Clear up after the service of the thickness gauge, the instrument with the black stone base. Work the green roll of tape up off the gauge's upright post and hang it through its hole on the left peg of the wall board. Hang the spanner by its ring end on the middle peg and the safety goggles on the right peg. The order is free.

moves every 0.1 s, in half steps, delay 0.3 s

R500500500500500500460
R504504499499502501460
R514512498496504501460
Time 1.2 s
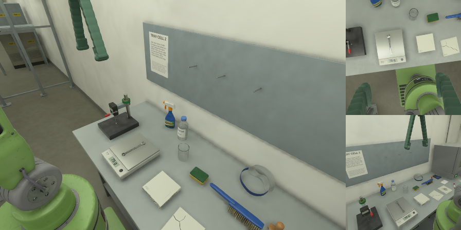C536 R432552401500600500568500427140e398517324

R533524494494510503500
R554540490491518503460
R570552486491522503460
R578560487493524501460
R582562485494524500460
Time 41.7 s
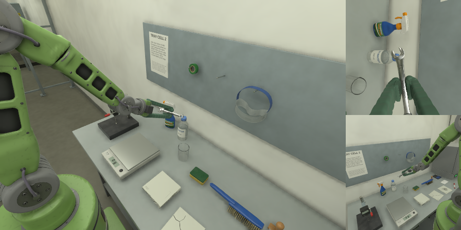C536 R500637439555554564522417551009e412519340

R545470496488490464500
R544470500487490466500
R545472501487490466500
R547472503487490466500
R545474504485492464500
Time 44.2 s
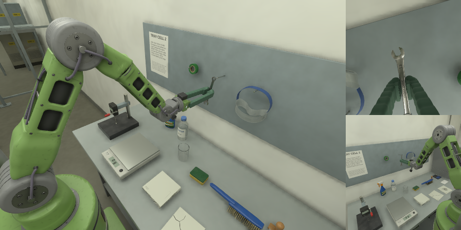C536 R552614454573507568434486573009e442534359

R517502515
R518504516
R522504520
R525502523
R526502525
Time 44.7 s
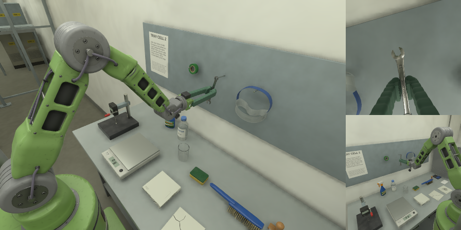C536 R556614458573507568434486573009e445536362

R526504525
R522506520
R515510516
R507506507
hold
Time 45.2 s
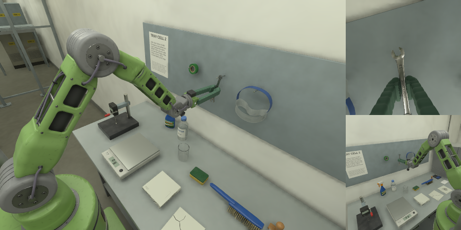C536 R563615464573507568434486573009e449540365

hold
R500500500500500500531
hold
hold
hold
hold
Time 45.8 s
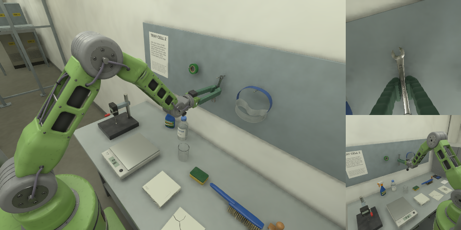C536 R565617466573507568433487573009e451542367

hold
hold
hold
hold
hold
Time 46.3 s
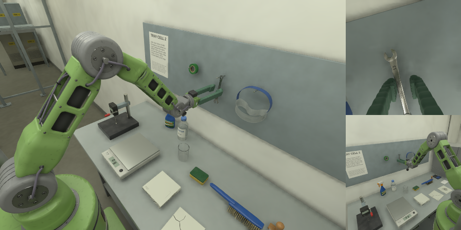C536 R565617466573507568434487573034e451542367

hold
hold
hold
hold
hold
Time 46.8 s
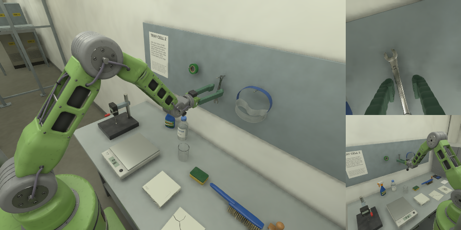C536 R565617466573507568434487573040e451542367

R493500493500500500540
R484498483500500500540
R468494469500500500540
R455492458500500500540
R441492446500500500540
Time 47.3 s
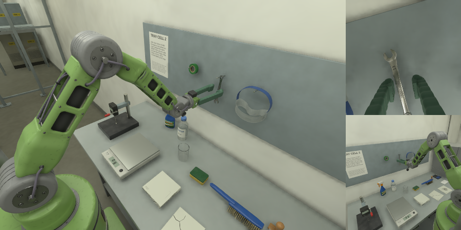C536 R564617465573507568434487573040e451542367

R434490439500500500540
R437490442
R448492450
R466496466
R481498480
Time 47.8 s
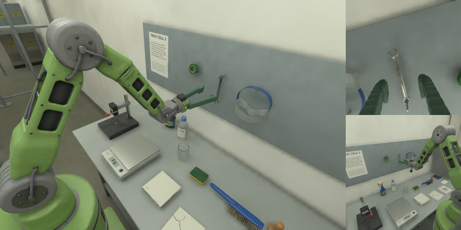C536 R549614451573507568434487574072e442534359

R492500491
hold
R500500500
hold
hold
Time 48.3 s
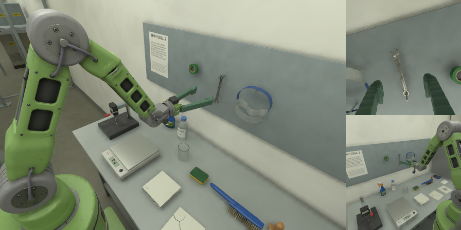C536 R542613445573507568434487574090e437529354

hold
hold
hold
hold
hold
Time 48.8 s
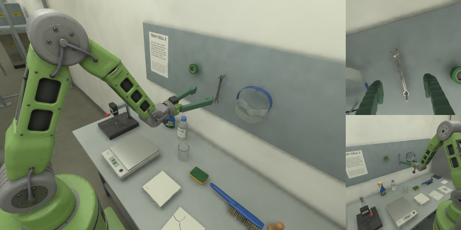C536 R542613445573507568434487574090e437529354

hold
hold
hold
hold
hold
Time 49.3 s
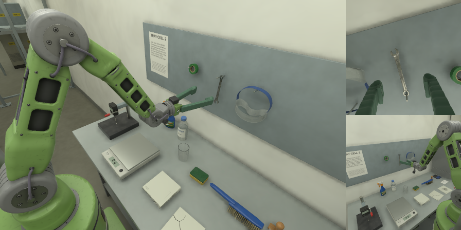C536 R542613445573507568434487574090e437529354

done
